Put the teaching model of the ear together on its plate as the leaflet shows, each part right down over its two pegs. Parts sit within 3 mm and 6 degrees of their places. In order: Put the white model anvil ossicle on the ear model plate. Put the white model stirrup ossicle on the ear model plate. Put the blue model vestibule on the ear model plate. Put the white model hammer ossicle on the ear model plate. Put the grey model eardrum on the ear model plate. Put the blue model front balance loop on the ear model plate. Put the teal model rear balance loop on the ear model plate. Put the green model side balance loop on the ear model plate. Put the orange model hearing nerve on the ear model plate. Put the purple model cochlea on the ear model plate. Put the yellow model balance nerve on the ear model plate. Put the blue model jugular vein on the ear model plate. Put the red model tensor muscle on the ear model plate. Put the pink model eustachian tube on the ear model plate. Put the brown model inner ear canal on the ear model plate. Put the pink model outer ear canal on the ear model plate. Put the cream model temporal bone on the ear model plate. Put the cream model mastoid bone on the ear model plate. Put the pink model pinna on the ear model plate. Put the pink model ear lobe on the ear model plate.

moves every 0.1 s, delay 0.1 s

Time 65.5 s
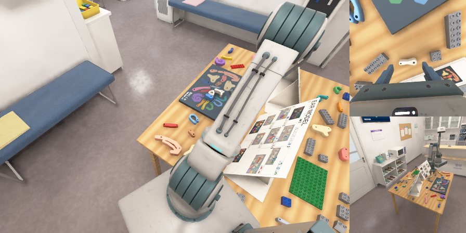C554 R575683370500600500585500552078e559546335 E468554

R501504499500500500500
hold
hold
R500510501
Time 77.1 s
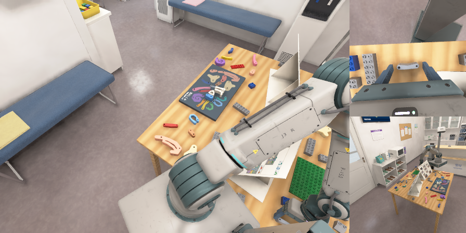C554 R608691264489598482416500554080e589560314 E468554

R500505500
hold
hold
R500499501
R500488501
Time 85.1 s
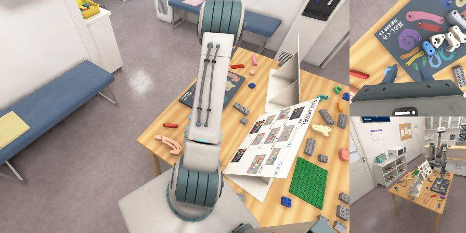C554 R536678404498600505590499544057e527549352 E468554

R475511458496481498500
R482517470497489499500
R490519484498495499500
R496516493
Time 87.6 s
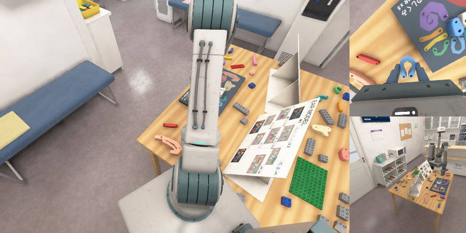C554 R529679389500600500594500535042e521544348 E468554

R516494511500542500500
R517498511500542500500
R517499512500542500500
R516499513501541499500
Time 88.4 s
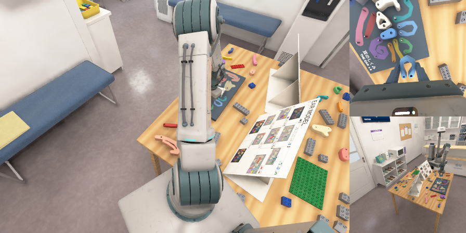C554 R543676400500600500561500421042e514549353 E468554

R517500512501542499500
R517500512500542500500e490516512
R517500512500542500500
R516500512501542500500
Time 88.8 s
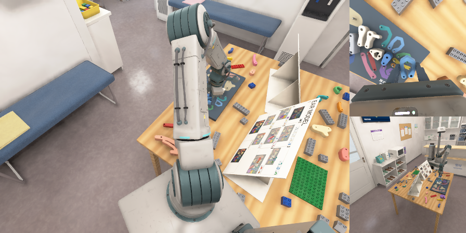C554 R550676405500600499502499400042e510555358 E468554

R518501513501541500500
R521505515500539500500
R522509516500534499500
R517512512501521499500
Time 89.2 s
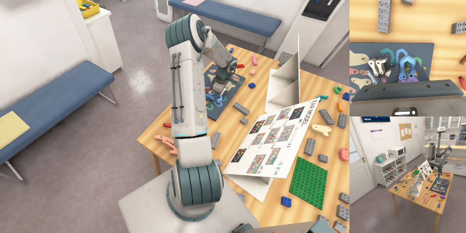C554 R558678411500600499445499417042e509563363 E468554

R509513506501508500500
R504509502500502500500
hold
hold
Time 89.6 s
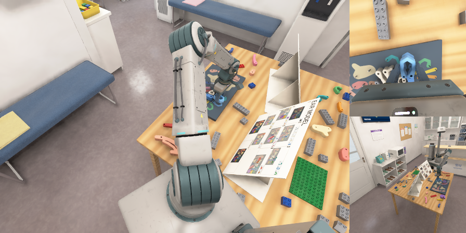C554 R562682414500600500434500425042e511570367 E468554

hold
R500502500501500501500
R500505499
R501509499500500501500
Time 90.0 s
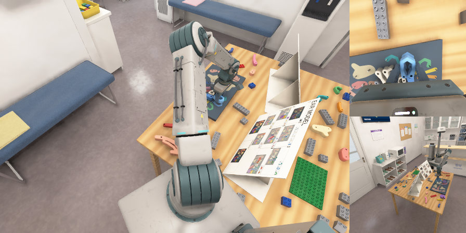C554 R562683414500600501434500425042e511570367 E468554

R501512499
R501512500
R500510500
R499509500
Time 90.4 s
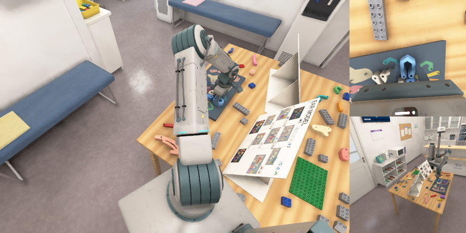C554 R562688414499600500434500425042e513573368 E468554

R500508500
R500505500
hold
hold
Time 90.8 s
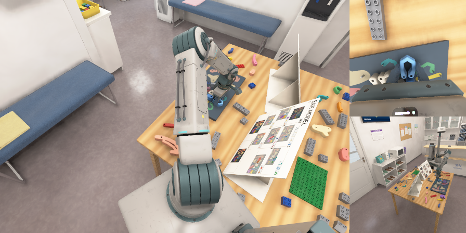C554 R562690414499600500434500425042e513575369 E468554

R500500500
hold
hold
hold
R500500500500500500510
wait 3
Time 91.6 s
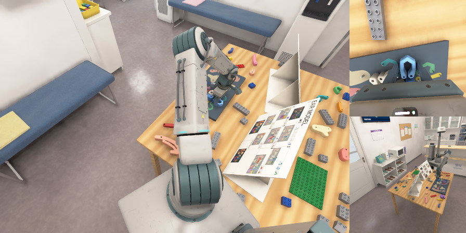C554 R562690414499600500434500425052e513575369 E468554

R500496500
R500486500
R500475498500499500500
R501467494500498500500
R503460489500494500500
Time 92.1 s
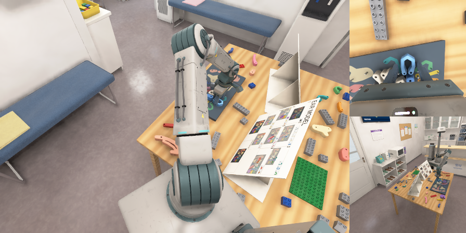C554 R562685414499600500435500424052e513571367 E468554

R505453481500486500500
R506448474499479500479
R508447471499476500500
R508448470499475500500
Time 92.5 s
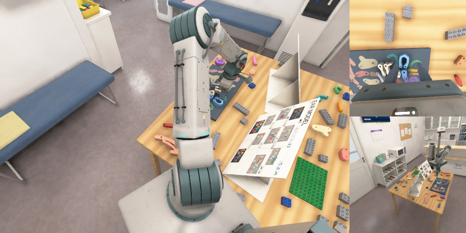C554 R564665406499600500450500413035e512555358 E468554

R508448470500474500500
R508448470500474500500
R508448470499474500500
R507450471499476500500
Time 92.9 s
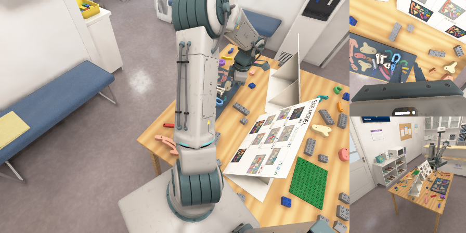C554 R568642393500600501487501401031e515537341 E468554

R507453473499482500500
R506459476499488500500
R504469482499494500500
R503480489500498500500
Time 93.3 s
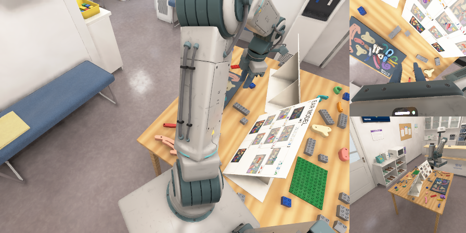C554 R571622382500600500515500401031e516526324 E468554

R502491495
hold
hold
hold
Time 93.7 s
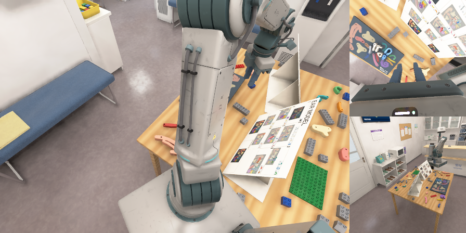C554 R572616378500600500517500401031e517524319 E468554

hold
E496501
E479506
E459512
E450515
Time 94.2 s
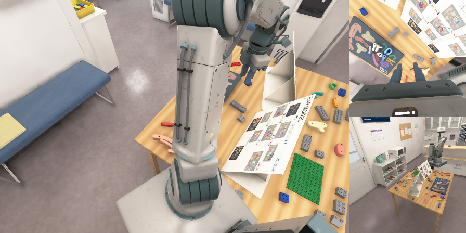C555 R566616381500600500521500402031e513524320 E465555

E461512
hold
hold
hold
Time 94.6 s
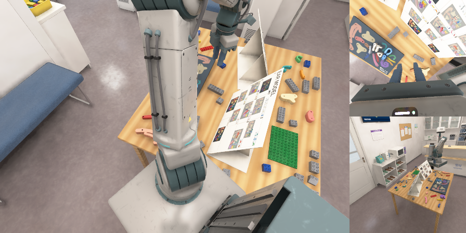C558 R542616390500600500536500407031e499523322 E456558

hold
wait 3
B496500492
B488500478
R502499499 B479501460
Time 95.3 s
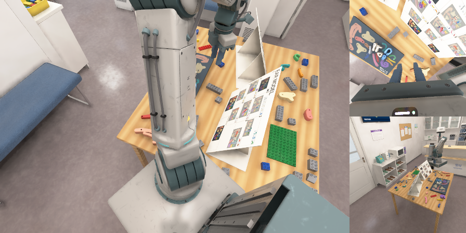C558 R541616391500600500537500407031e499523321 E456558

B472501445
R502500499 B466502436
B463502432
B463502431
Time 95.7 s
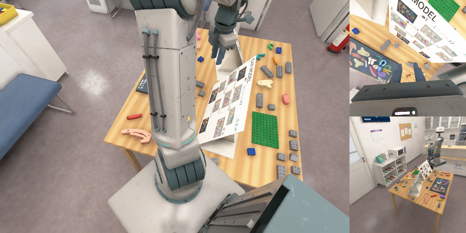C558 R541616391500600500537500407031e499523321 E456558

B466502435
B471502444
B478501458
B486501475
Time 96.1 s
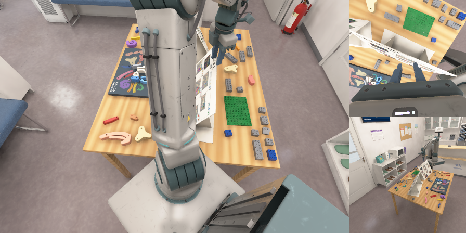C558 R541616391500600500537500407031e498523322 E456558

R498500501
R498500501 B498501503
R498500501 B496501509
B491500513
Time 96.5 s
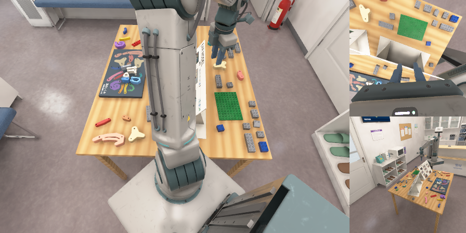C558 R541616391500600500537500407031e499523322 E456558

B487500517
B484500521
B481500525
R500500500 B477500530
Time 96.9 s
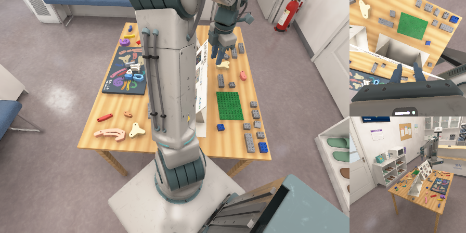C558 R541615391500600500537500407031e499523322 E456558

B474500534
B470499539
R499500500 B467499544
B464499548
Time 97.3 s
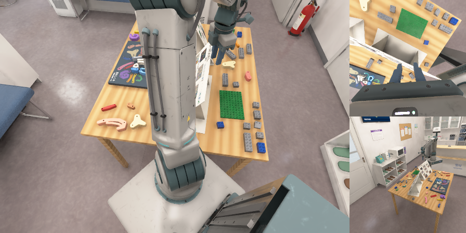C558 R541616391500600500537500407031e499523322 E456558

B462498551
B459498556
B456498559
B453497561
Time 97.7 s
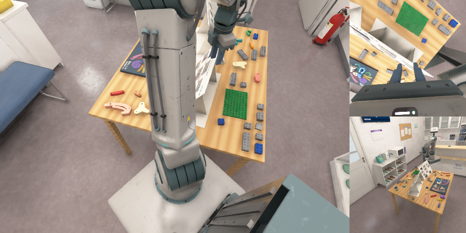C558 R541616391500600500537500407031e499523321 E456558

B450497565
B448496567
B446496569
B443496573
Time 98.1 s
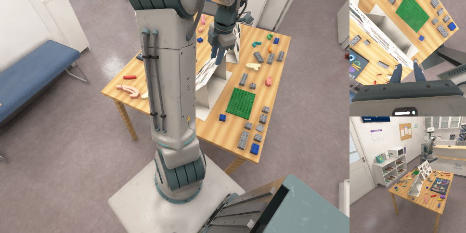C558 R541615391500600500537500407031e499523322 E456558

B441495574
R500500500 B440495576
B438495577
B436495577
